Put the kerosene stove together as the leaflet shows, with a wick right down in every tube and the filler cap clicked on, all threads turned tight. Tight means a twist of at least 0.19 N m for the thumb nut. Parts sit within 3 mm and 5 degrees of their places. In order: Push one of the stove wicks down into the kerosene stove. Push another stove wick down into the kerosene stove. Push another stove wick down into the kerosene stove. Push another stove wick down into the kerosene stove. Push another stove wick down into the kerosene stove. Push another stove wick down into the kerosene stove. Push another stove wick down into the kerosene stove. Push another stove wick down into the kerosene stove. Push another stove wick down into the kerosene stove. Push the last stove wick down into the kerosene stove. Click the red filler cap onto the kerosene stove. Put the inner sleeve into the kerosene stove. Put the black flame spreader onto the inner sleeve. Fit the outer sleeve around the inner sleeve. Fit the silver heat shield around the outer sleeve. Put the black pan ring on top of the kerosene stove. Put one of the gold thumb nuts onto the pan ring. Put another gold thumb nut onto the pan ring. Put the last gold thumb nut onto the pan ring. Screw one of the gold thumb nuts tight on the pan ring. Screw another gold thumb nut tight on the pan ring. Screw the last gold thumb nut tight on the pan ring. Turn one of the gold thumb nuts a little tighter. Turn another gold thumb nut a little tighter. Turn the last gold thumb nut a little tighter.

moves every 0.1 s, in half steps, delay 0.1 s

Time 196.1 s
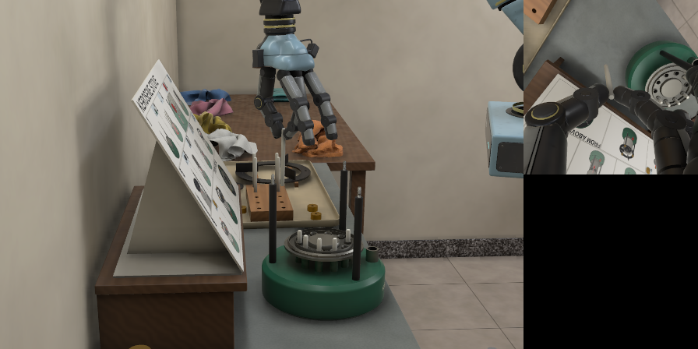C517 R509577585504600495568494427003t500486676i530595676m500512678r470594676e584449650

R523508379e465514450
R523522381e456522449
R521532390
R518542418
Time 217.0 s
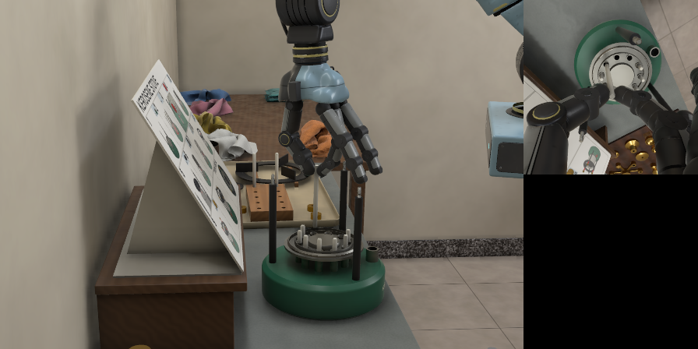C517 R521587554506600496584493446003t500487676i530599675m500513678r470599675e572454636

R497506500
R499510502
R500518500
R500526500
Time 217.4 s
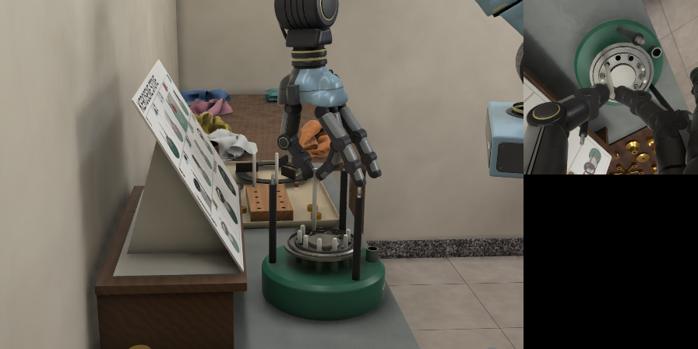C517 R521589554506600496584493446003t500487676i530599675m500513678r470599675e571455636

R500536500
R501546498
R501556498
R500564500
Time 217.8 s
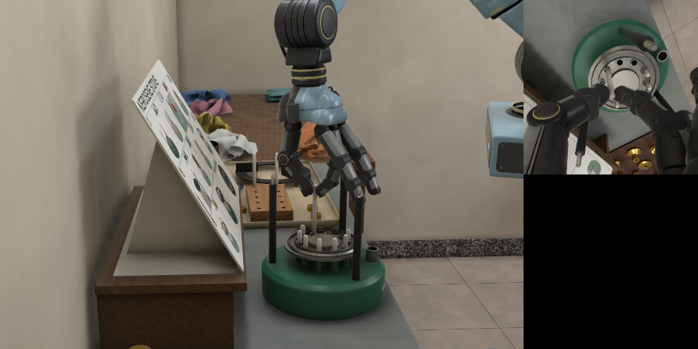C517 R521597553506600496584492446003t500487676i530599675m500513678r470599675e567458634

R502564501
R502562501
R501544498t500504499m500494498
R500520500502500501500t500501500m500499500
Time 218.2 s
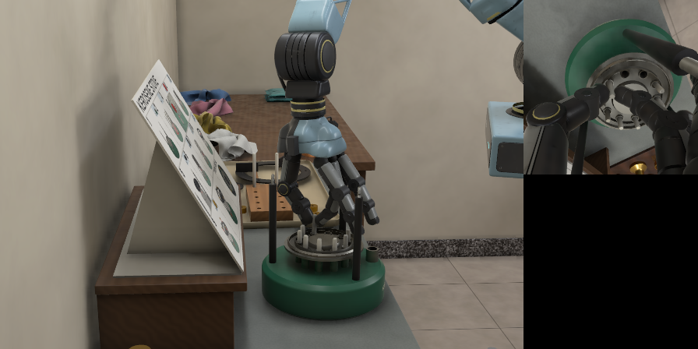C517 R521611554506600496584492446003t500487676i530599675m500513678r470599675e560464631

Rt500499500m500501500
hold
R500500500t500499499m500501499
Rm500501500
Rt500496500m500504500
